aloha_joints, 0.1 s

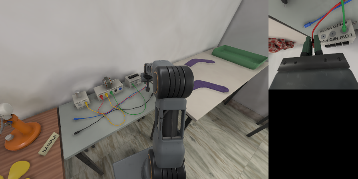R joints 19 22 99 0 30 -6, 577 -178 88, 45 -15 -88, 24 97 -4, 10. Torso joints 336. Base. Camera 17 137 589, 68 -26 -68, -36 -93 0
[0.331, 0.382, 1.733, 0.002, 0.530, -0.098, 0.11, 0.336, 0.000, 0.000, 0.000]

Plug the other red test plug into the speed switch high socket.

[0.324, 0.496, 1.563, 0.006, 0.765, -0.290, 0.00, 0.336, 0.000, 0.000, 0.000]
